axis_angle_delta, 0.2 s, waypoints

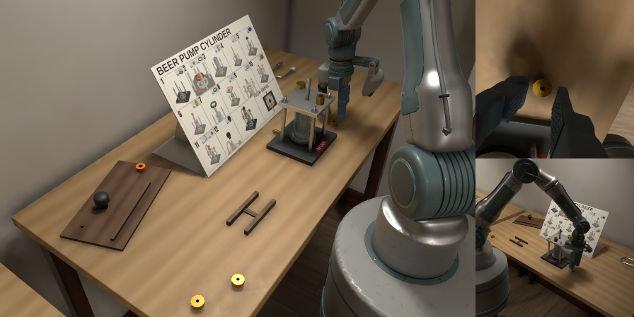R 394 -349 40, -13 -1 -99, -99 -10 13, 32. Base. Camera -65 610 695, 52 -58 -62, -75 -66 0

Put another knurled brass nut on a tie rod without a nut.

position: 0.0 0.0 -1.0; rotation: 0.03 0.02 1.00 2.0
base: 0.0 0.0 0.0
